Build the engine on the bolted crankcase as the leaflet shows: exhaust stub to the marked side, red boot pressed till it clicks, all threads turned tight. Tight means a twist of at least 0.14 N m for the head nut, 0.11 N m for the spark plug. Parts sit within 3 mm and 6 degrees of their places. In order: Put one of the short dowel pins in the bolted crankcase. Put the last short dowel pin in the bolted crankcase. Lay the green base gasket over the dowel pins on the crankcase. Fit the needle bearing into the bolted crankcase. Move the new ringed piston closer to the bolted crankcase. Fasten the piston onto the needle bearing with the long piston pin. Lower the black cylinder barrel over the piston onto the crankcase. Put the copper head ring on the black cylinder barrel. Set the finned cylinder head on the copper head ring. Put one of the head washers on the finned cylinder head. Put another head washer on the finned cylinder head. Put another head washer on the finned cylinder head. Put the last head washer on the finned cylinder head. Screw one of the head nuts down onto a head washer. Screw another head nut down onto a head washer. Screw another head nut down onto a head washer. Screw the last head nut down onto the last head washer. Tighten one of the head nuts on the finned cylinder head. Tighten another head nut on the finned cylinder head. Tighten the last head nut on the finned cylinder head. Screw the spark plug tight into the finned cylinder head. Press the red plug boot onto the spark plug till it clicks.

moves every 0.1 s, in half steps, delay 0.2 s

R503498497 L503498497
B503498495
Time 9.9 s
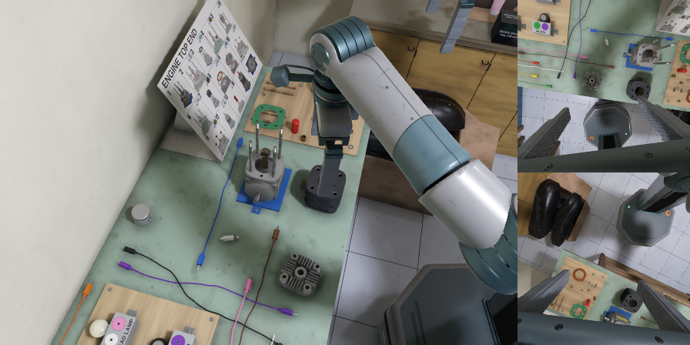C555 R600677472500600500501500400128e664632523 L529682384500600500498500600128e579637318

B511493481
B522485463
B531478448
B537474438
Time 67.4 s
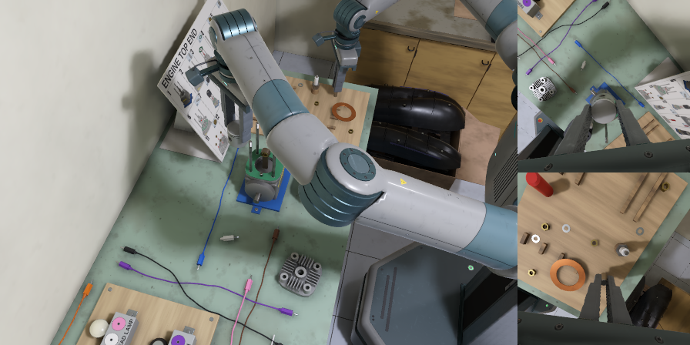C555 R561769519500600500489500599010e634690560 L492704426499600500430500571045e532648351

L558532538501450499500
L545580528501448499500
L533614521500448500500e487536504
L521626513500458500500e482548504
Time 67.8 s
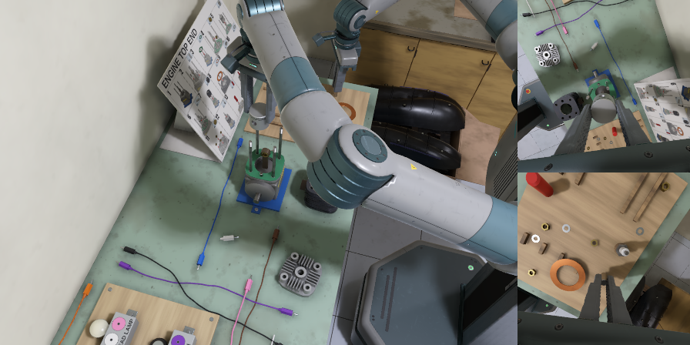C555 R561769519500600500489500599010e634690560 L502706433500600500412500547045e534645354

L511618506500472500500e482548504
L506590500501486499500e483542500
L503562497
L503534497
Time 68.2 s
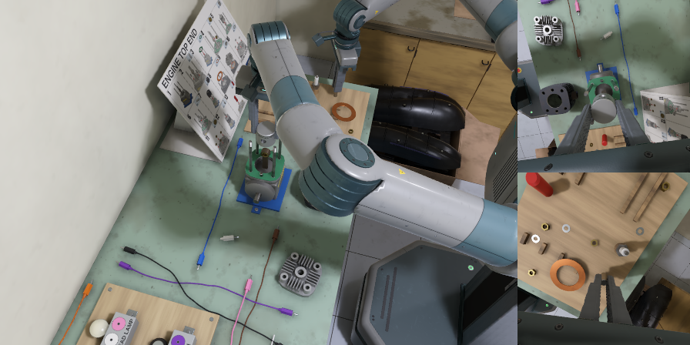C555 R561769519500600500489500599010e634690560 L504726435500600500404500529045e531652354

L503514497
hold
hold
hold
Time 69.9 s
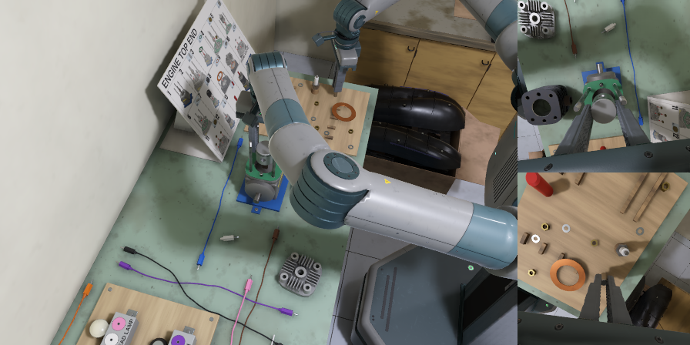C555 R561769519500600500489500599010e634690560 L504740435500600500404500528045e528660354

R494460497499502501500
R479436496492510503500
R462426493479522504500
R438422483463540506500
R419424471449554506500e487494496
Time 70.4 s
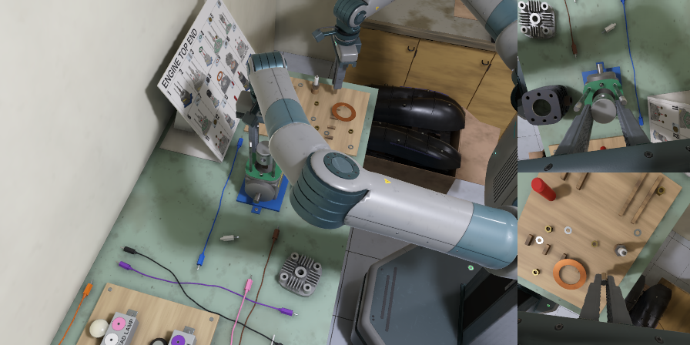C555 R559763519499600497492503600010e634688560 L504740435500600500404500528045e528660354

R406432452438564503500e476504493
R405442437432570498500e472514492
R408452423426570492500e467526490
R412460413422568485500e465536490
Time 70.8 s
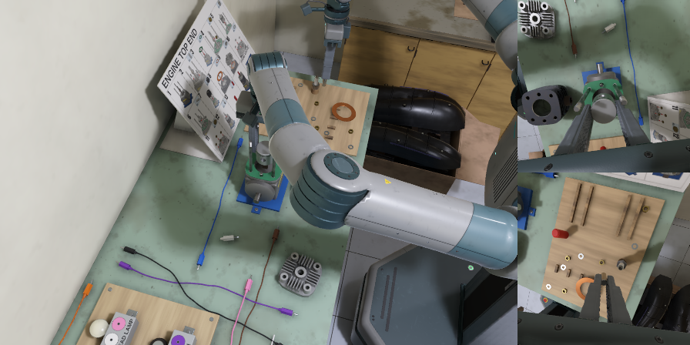C555 R548753515494596474517526595010e633687560 L504740435500600500404500528045e528660354

R417468401421564478500
R423472396418560472500
R430478389418554466500
R436482386416548462500
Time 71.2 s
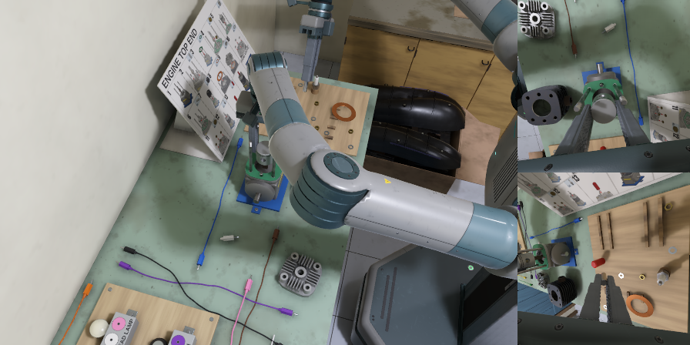C555 R531745500483576437556560557010e626694557 L504740435500600500404500528045e528660354

R443486381415540458500
R446488379414534454500
R450490374413528451500
R453492374416520451500
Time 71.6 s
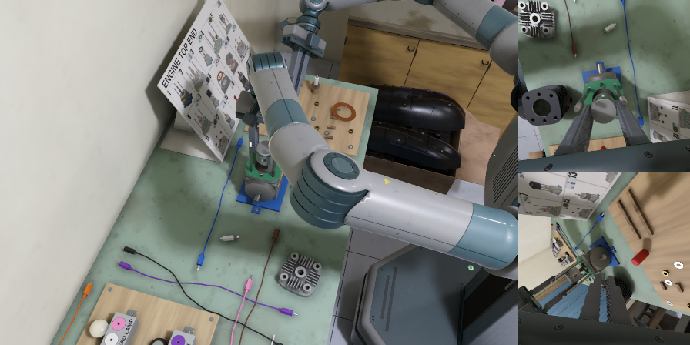C555 R520743481476544413579561509010e620707554 L504740435500600500404500528045e528660354

R458494374429514458500
R463496381445508468500
R473496403467504482500
R480498429483502492500e463528466
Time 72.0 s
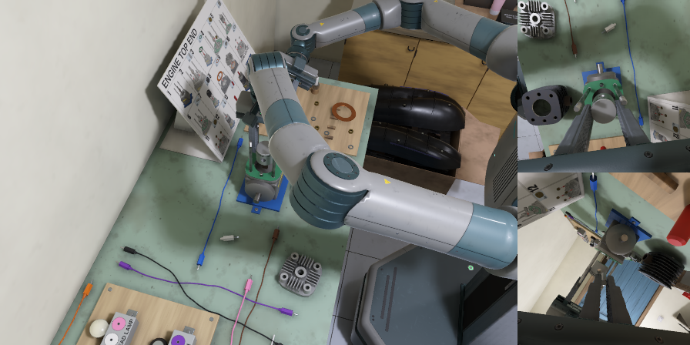C555 R512742461473509404591534477010e612723545 L504740435500600500404500528045e528660354

R490496459
hold
hold
hold
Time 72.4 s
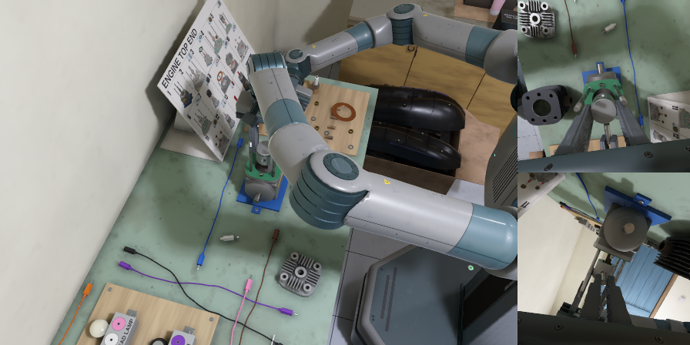C555 R509742450472500404593526473010e608726542 L504740435500600500404500528045e528660354

hold
R500498494
R500498492
R499496490
R499496490
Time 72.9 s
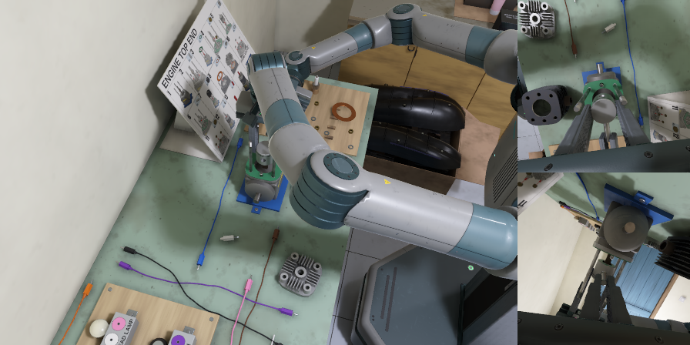C555 R509742449472500404593526473010e607726542 L504740435500600500404500528045e528660354

R500496489
R499498487
R499498484
R499498484
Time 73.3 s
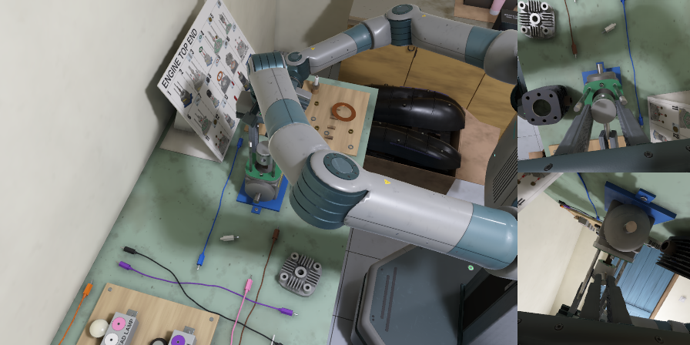C555 R508742448472500404593526473010e607726541 L504740435500600500404500528045e528660354

R497498483
R497498483
R496498482
R496498482
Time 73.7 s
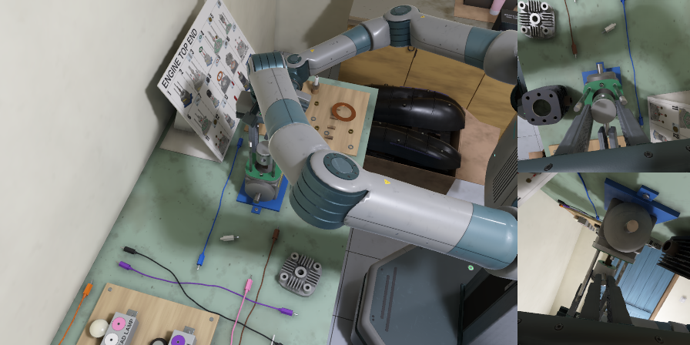C555 R508742445472500404593526473010e605727540 L504740435500600500404500528045e528660354

R499496484
hold
hold
hold
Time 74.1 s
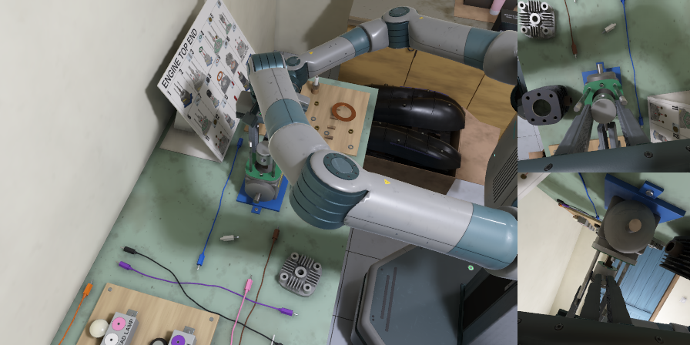C555 R507742443472500404593526473010e604727539 L504740435500600500404500528045e528660354

R501498496501500501510
R501498496501500501508
R501498499
R504498507
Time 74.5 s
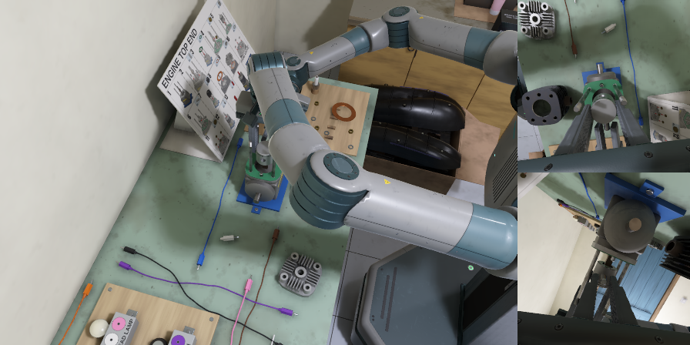C555 R507741443472500404593526473019e604727539 L504740435500600500404500528045e528660354

R507498516
R507498521
R507498518
R504498513
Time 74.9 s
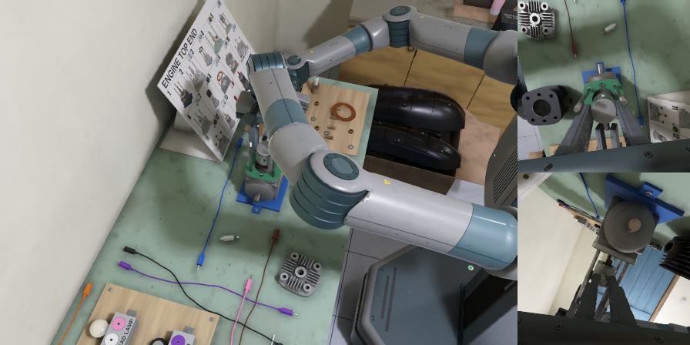C555 R508741445472500404592526473018e605727540 L504740435500600500404500528045e528660354

hold
hold
hold
R501498499500498500482
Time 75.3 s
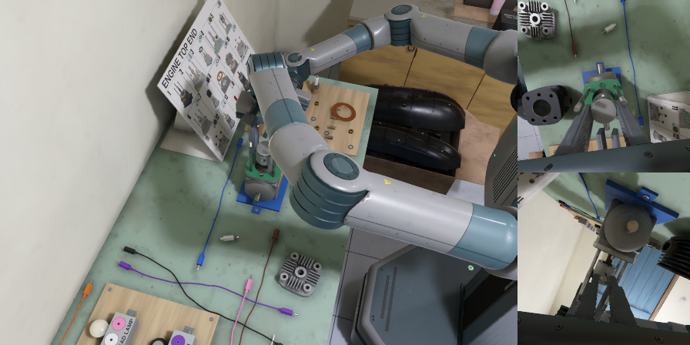C555 R508741447472500404592526473018e606726541 L504740435500600500404500528045e528660354

hold
R503498497
R503498497
R501498493
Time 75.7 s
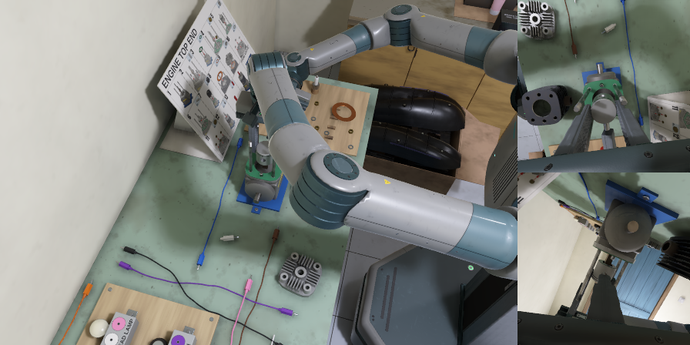C555 R508741447472500404593526473000e606726540 L504740435500600500404500528045e528660354

R499498487
R496498479
R494498475
R496498470
R494498466
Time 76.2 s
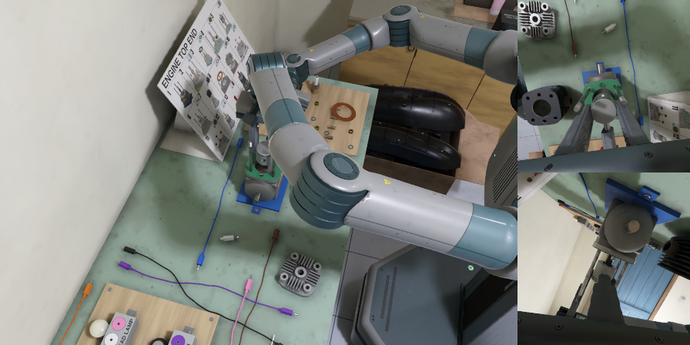C555 R507741446472500404593526473000e605727540 L504740435500600500404500528045e528660354

R494498460501500499500
R491498458
R491500452
R491500452
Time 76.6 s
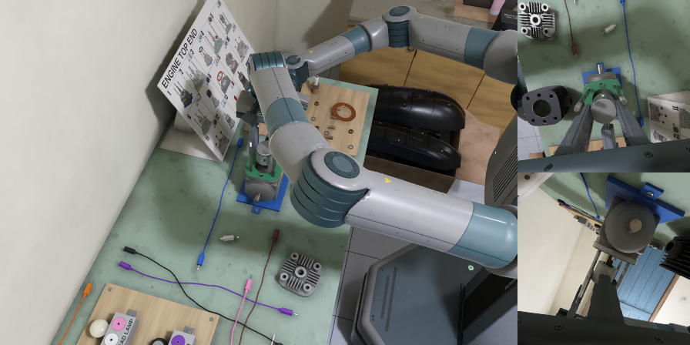C555 R507741444472500404593526473000e604727539 L504740435500600499404500528045e528660354

R493500456
R496500465500500500500
hold
R496500473
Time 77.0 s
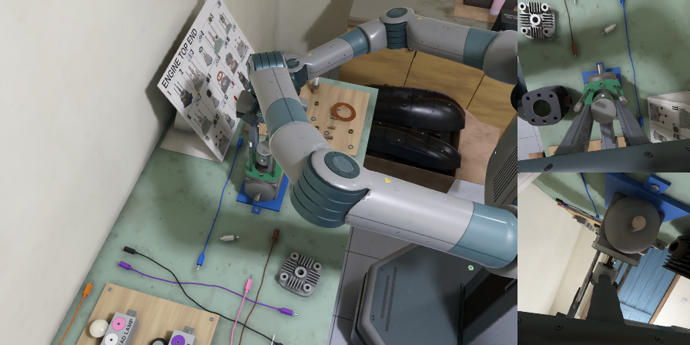C555 R506741441472500404593526473000e602727538 L504740435500600499404500528045e528660354

hold
hold
R503500492 L503500500501500501510
R507500513503500500500 L501496499
R520502542508500503500 L501480499
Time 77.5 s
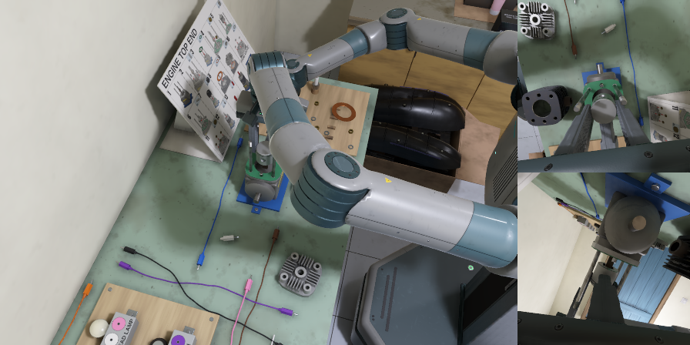C555 R506741440472500404593526473000e602727537 L504740435500600500404500529054e528660353

R533504575518500510510 L500456497
R550506600537500522509 L503424500
R564514609558496532515 L506402500
R573520603574492539500 L508400497500498500500
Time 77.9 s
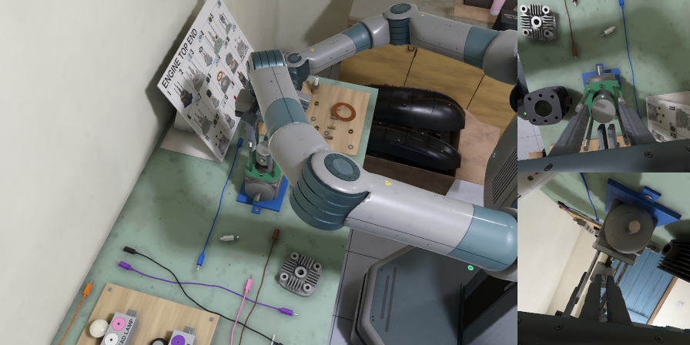C555 R510742449472507404591532475008e608723543 L504735434500600500404499528055e529657353

R575526594582486542518 L518410493500492500500e518454501
R578530586585480542500 L542434486500474500500e520452489
R581534583588474539517 L571454477500454500517e521448476
R584536580588468536500 L596482471501432499500e522448466
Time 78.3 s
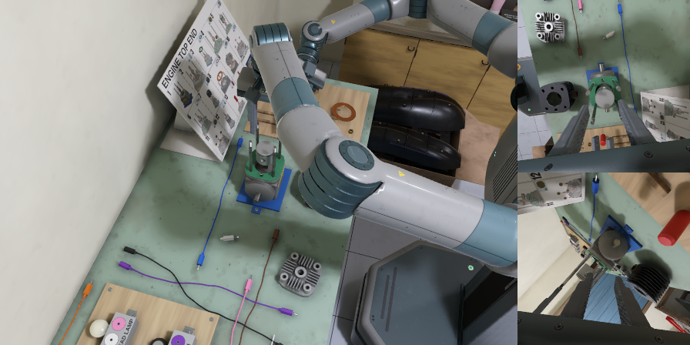C555 R522746466471541413581558501041e620706554 L507720434499600500403499524055e532649352

R588538576588464534524 L612506467501416499526e522452466
R588542573586460529500 L616536468501406499500
R588544570586456524508 L610558468500402497517
R588546567584450518500 L599580471500402497500
